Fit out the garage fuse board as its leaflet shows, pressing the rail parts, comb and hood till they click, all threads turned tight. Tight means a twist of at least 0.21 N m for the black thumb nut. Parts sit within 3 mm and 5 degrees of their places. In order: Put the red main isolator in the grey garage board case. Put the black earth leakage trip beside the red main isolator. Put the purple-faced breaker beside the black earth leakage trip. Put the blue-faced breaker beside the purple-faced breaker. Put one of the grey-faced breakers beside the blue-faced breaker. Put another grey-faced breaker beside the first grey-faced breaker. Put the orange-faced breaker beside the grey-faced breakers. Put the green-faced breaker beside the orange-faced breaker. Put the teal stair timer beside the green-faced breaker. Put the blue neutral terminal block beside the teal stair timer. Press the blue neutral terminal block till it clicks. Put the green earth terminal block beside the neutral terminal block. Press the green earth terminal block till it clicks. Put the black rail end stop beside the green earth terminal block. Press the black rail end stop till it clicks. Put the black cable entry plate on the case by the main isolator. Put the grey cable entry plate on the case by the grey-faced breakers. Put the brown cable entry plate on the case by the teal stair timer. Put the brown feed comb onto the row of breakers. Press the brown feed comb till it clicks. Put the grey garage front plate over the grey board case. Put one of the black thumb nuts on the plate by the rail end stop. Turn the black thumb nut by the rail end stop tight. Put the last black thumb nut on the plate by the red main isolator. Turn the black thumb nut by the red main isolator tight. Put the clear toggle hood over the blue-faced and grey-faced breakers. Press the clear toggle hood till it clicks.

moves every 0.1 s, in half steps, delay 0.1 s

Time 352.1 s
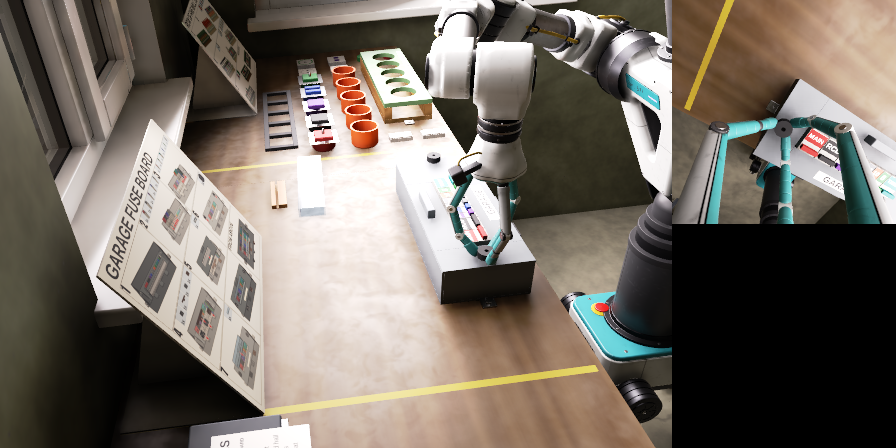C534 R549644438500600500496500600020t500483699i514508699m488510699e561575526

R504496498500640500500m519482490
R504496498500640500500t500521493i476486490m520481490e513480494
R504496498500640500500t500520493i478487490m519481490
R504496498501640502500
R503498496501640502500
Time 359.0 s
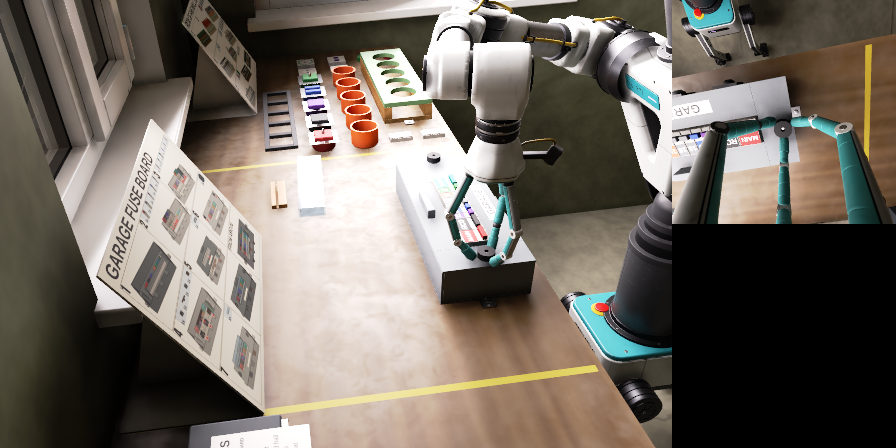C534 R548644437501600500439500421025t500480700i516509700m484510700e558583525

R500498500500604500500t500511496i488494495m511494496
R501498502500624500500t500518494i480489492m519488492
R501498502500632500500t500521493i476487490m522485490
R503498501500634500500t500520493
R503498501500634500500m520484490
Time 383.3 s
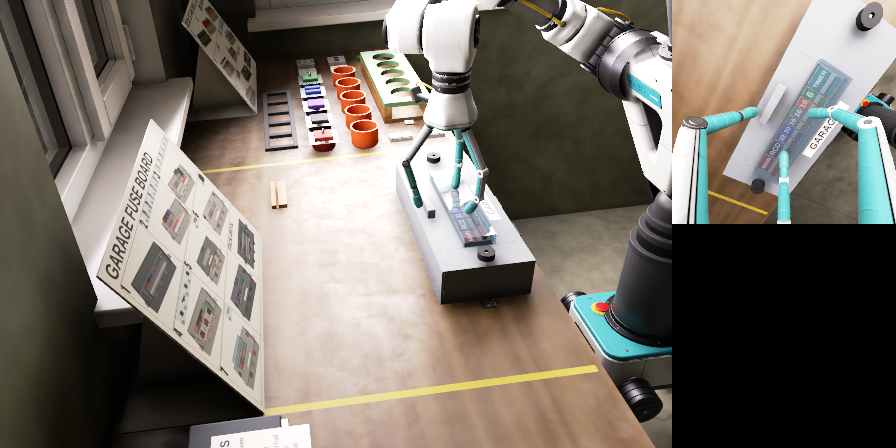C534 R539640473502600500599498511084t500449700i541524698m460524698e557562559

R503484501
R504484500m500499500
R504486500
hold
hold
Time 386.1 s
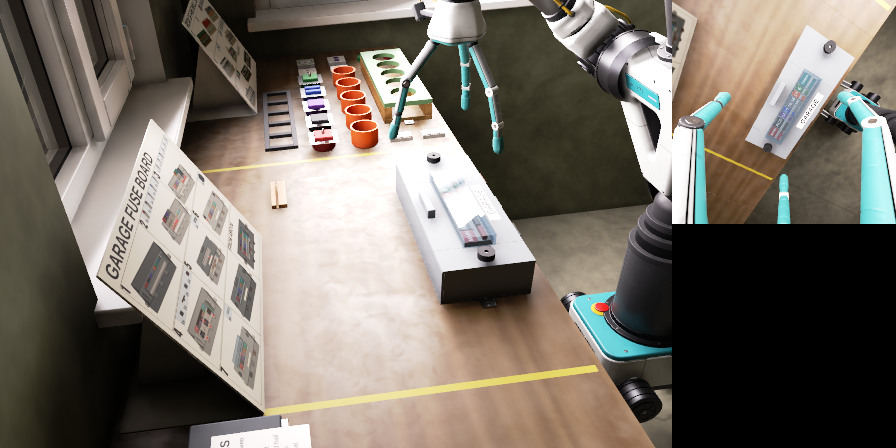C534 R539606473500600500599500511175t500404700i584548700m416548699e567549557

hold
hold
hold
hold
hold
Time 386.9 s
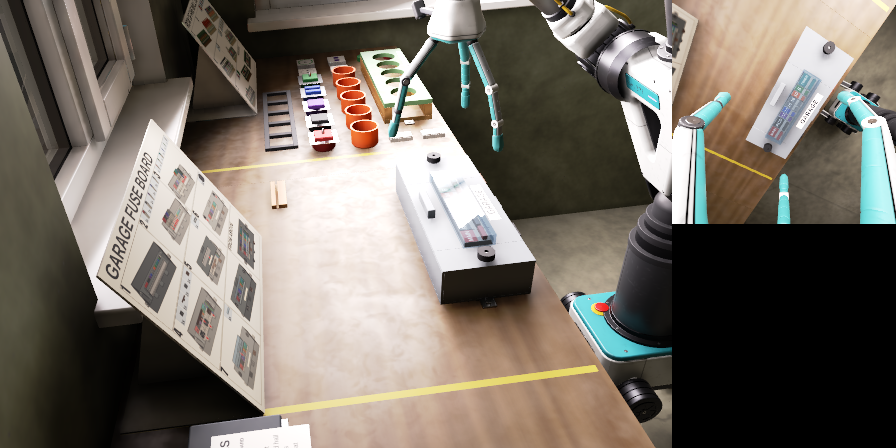C534 R539606473500600500599500511175t500404700i584548700m416548699e567549557

done
